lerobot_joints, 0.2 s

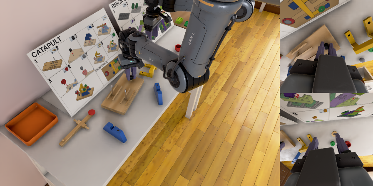R joints -5 1 -7 95 1 -90 6, 400 -203 108, 0 0 -100, 0 -100 0, 60. L joints 2 -1 -31 78 0 -80 -9, 378 42 47, 0 -1 -100, -65 -76 0, 17. Torso joints 563. Base. Camera -43 705 782, 33 -59 -73, -87 -50 1
{"right_j1.pos": -5.0, "right_j2.pos": 0.7, "right_j3.pos": -7.0, "right_j4.pos": 95.3, "right_j5.pos": 0.6, "right_j6.pos": -90.3, "right_j7.pos": 6.4, "right_grip.pos": 64, "left_j1.pos": 1.8, "left_j2.pos": -1.3, "left_j3.pos": -30.6, "left_j4.pos": 78.0, "left_j5.pos": -0.4, "left_j6.pos": -80.0, "left_j7.pos": -9.2, "left_grip.pos": 18, "t1.pos": 563.2, "forward.pos": 0.0, "left.pos": 0.0, "turn_left.pos": 0.0}

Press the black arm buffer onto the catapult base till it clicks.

{"right_j1.pos": -5.0, "right_j2.pos": 0.7, "right_j3.pos": -7.0, "right_j4.pos": 95.3, "right_j5.pos": 0.6, "right_j6.pos": -90.3, "right_j7.pos": 6.4, "right_grip.pos": 64, "left_j1.pos": 2.2, "left_j2.pos": -1.5, "left_j3.pos": -30.5, "left_j4.pos": 75.9, "left_j5.pos": -0.5, "left_j6.pos": -78.5, "left_j7.pos": -9.2, "left_grip.pos": 0, "t1.pos": 563.1, "forward.pos": 0.0, "left.pos": 0.0, "turn_left.pos": 0.0}
